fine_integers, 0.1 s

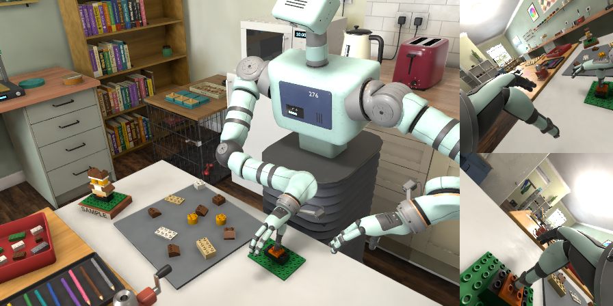R 479 139 66, 48 -1 -88, 88 -2 48, 81, tips 12 -10 103, 17 89 104, 4 89 105. L 464 357 201, 10 -39 -91, -82 48 -30, 81, tips 13 10 103, 18 -89 104, 3 -90 105. Base. Camera 1036 581 739, -62 -62 -48, -69 72 -5
47907,13950,6588,19626,19163,4880,8060,1249,-989,10339,1746,8919,10398,360,8945,10531,46426,35696,20051,14212,-26139,6116,8060,1270,1031,10332,1783,-8902,10427,342,-8951,10525,0,0,0

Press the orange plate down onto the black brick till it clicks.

47958,13871,5829,19615,19166,4875,8060,1298,-1032,10406,1754,8926,10396,358,8967,10527,46451,35699,20034,14211,-26133,6113,8060,1269,1025,10334,1784,-8896,10429,342,-8945,10527,8,17,2
